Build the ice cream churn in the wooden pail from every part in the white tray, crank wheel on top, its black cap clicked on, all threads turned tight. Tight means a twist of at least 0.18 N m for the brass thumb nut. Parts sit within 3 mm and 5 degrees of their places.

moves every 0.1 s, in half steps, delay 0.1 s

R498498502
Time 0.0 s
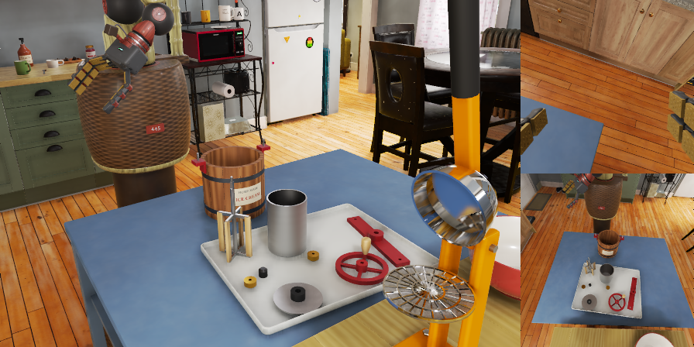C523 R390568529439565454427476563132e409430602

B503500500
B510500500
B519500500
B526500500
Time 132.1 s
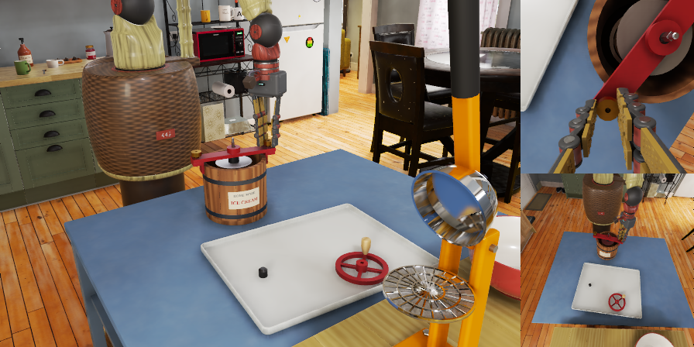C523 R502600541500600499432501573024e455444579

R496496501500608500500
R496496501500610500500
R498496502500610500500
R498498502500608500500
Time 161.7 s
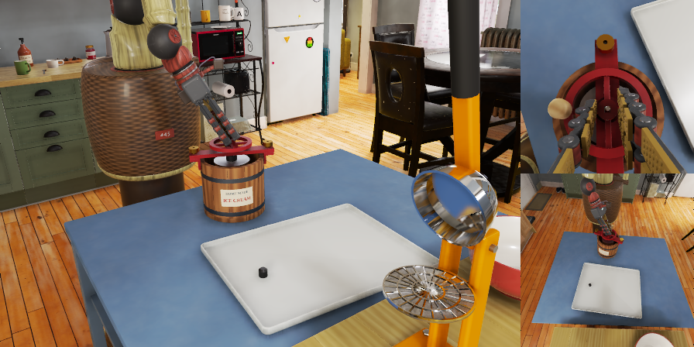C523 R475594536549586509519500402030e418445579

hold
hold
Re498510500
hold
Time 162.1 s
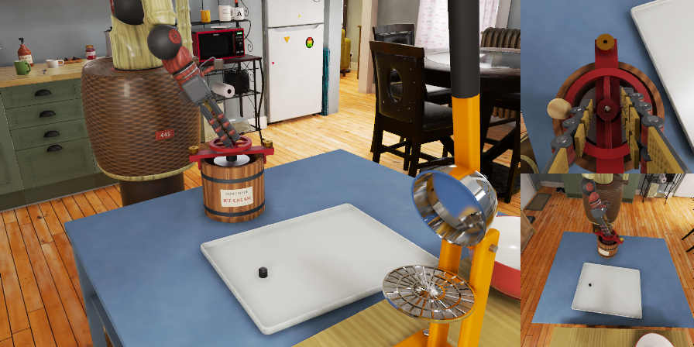C523 R475594536549587509519500402035e418446580

hold
R496474501
R498452500500500500503
R500442490500498500500
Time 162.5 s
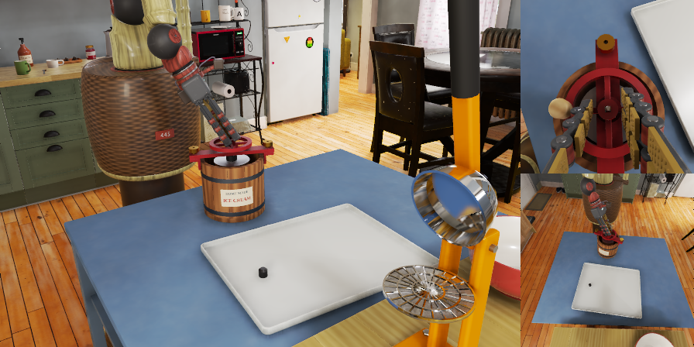C523 R475591536549587509519499402035e417442582

R503450476500496502500e500480500
R511474445495494505500e513500476
R519502418492488509500e529520449
R522526404491484514500
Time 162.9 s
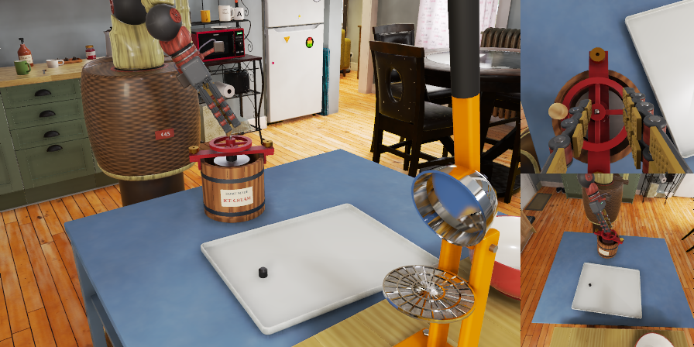C523 R478584525545589509524497403038e419441578

R523538401488482516500
R522544403487480516500
R521546408487480516500
R519550410487480516500
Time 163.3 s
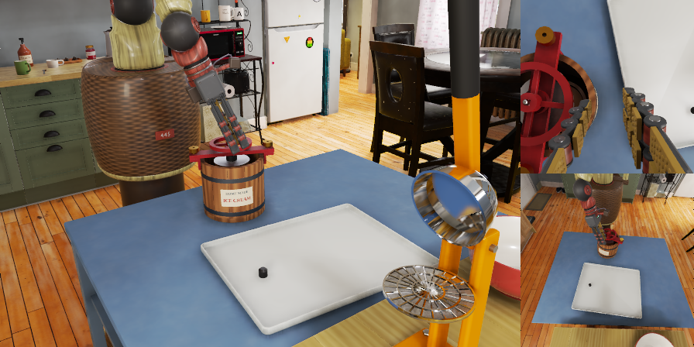C523 R482593506534594508537494407038e429451562

R520554412487480516500
R521556410488480516500
R521558410488480516500
R520562412488480516500
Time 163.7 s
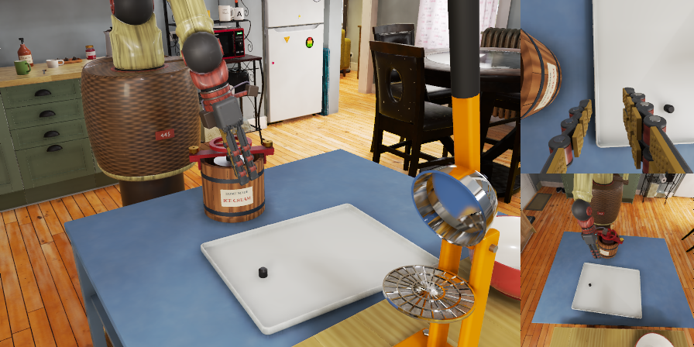C523 R488607483520598505553494416038e438467548

R519564416490480516500
R519566418490478516500
R519568420491478514500
R517568426493482513500
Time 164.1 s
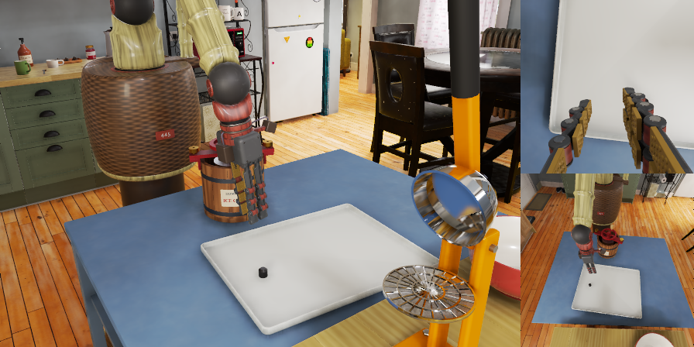C523 R492620467508600503565497424038e447489537

R516564434494486511500
R510552451494490507500
R505534468
R501514486
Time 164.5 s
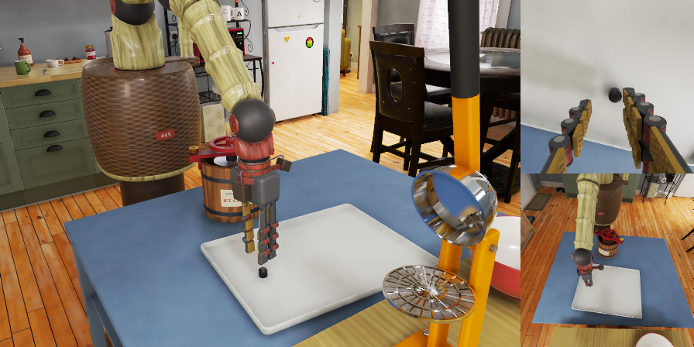C523 R495634454500600501572501431038e450509531

hold
R497494504498500500500
hold
R500500502
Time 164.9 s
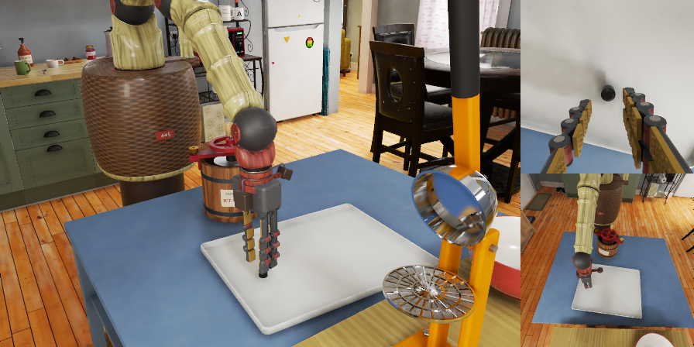C523 R495635453500600500572500431038e451509531

R505512507
R508524512
R506528511
R501522506
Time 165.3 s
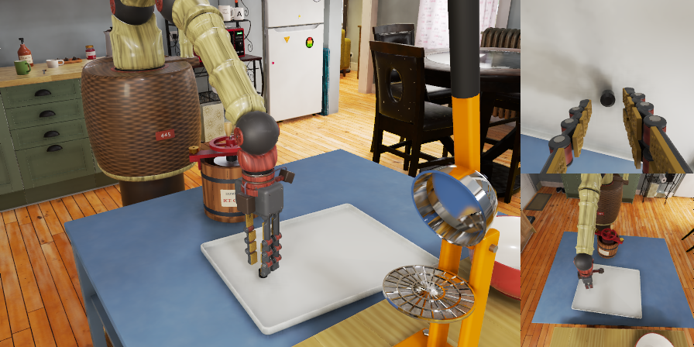C523 R496639454500600500572500431038e452513531

hold
R495500503
hold
R497496504500500500470
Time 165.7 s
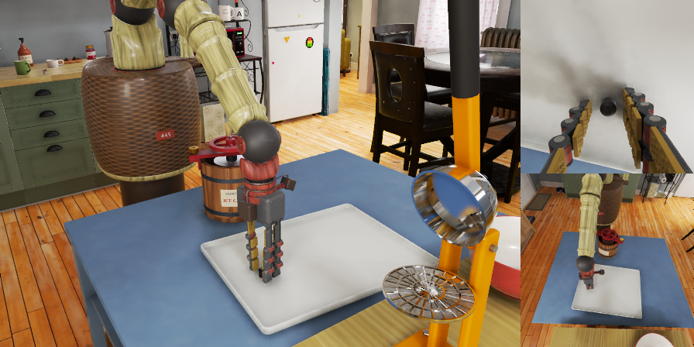C523 R497642454500600500572500431038e452514531

R498496502
hold
hold
hold
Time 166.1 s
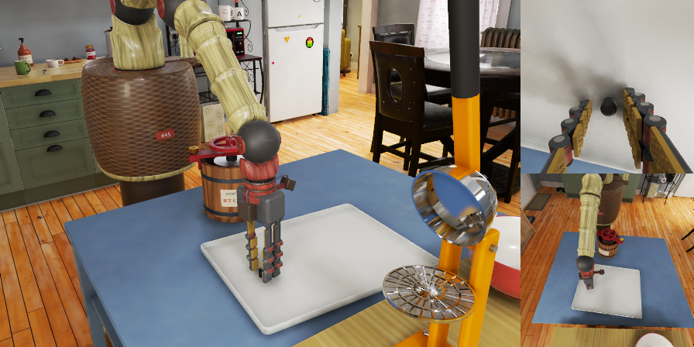C523 R497642454500600500572500431037e452515531

hold
hold
hold
hold
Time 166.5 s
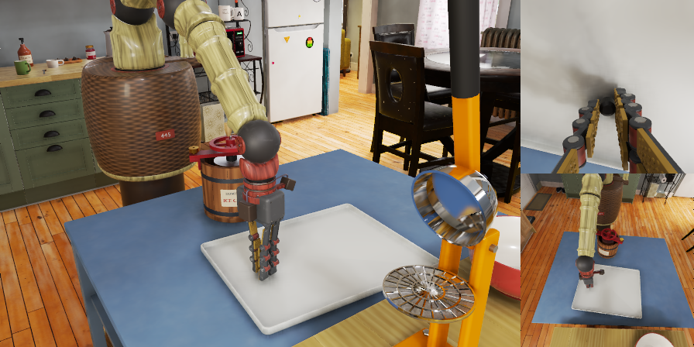C523 R497642454500600500572500431018e452514531

hold
hold
hold
hold
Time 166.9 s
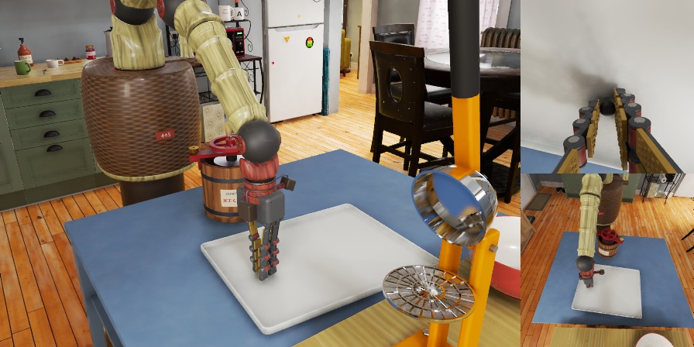C523 R497642454500600500572500431017e452514531

hold
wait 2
Re497530504
R497494504
hold
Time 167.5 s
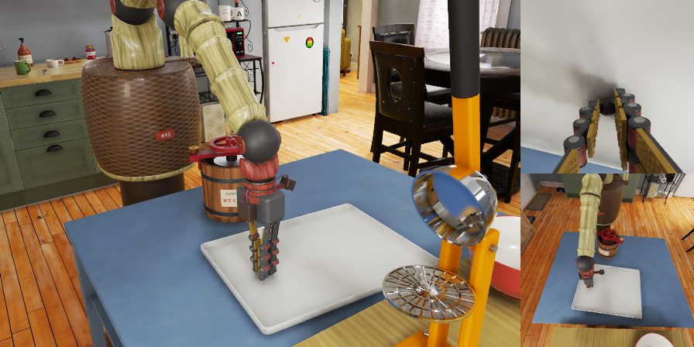C523 R497642454500600500572500431017e452515532

hold
hold
R497478504
R496456509
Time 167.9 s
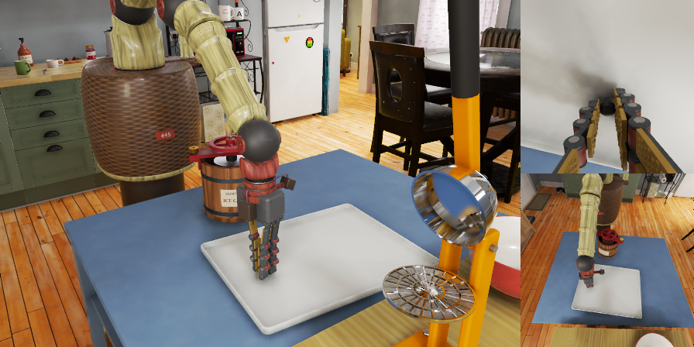C523 R497640454500600500572500431017e452513532

R492432527
R486424548
R483420562
R479424571e490424537
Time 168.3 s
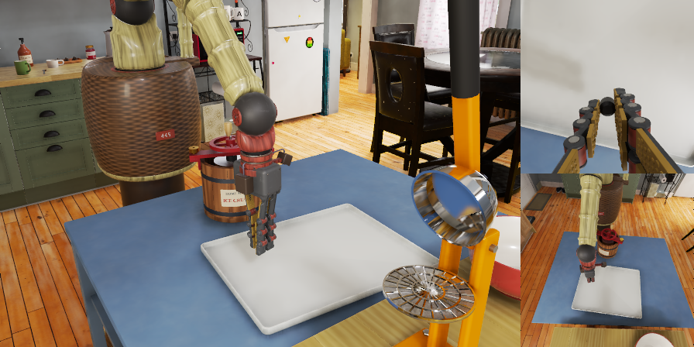C523 R495626463501600499572499431017e450493537

R478428575
R478432577
R477434581
R477436583
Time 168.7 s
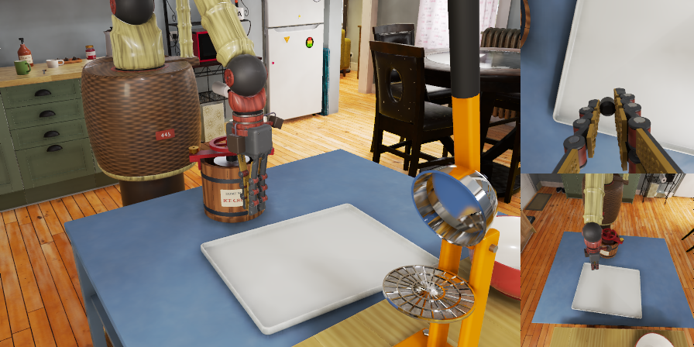C523 R490611480501600499572499431017e446474549

R477438583
R475440583
R474440585
R474442586
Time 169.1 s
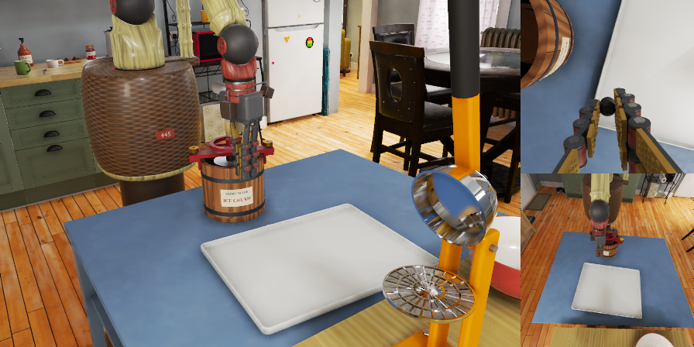C523 R486599498501600499572499431017e441457561

R475446589
R475448589
R473450588
R473452588
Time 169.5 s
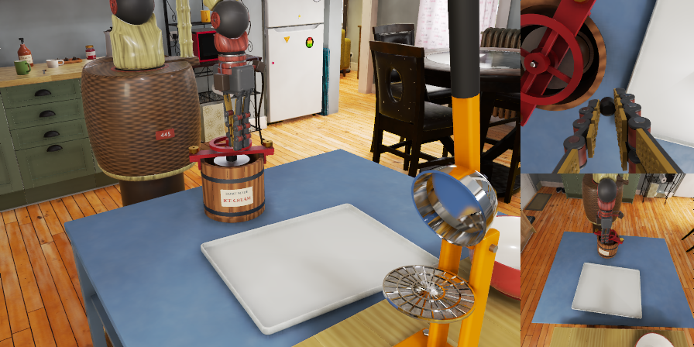C523 R481588517501600499572499431017e435444576

R476458587
R477466581
R481476561
R488484540
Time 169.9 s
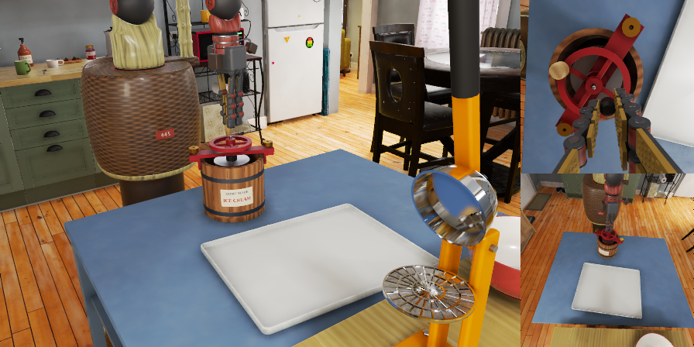C523 R477581534500600499572499431017e429435588

R494492521
hold
R496496499
hold
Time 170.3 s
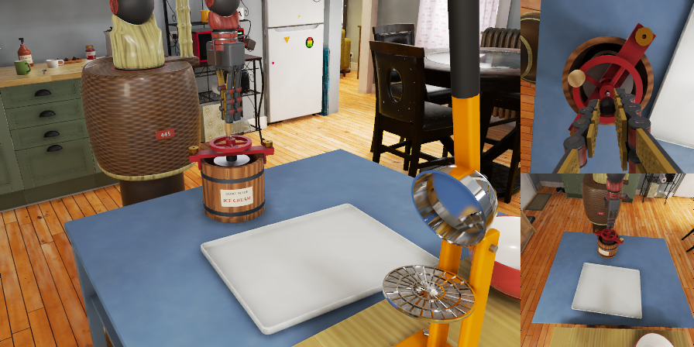C523 R476581536500600500572500431017e429434589

hold
hold
R498510502
R500524502
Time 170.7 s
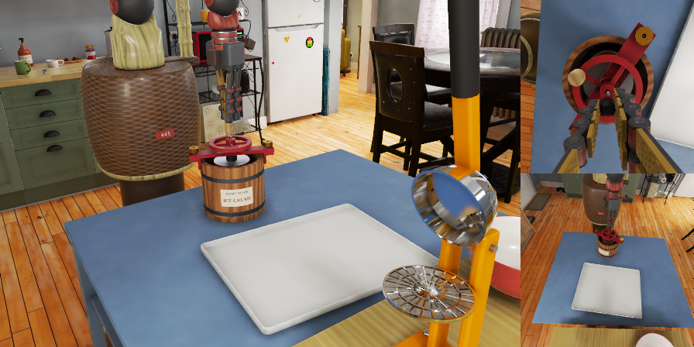C523 R476581536500600500572500431017e429435589

R500530502
R498528502
R496522501
R495518503
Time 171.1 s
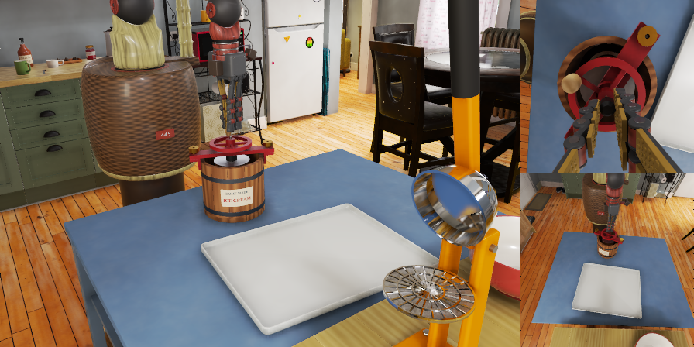C523 R477588536500600500572500431017e432438586

R495514503
R496514501
R495516503
R492522507
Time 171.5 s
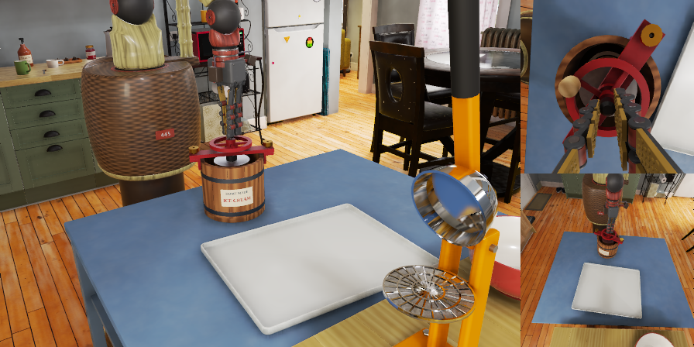C523 R476591537500600499572499431017e433440585

R490526508
R488534510
R488536510
hold
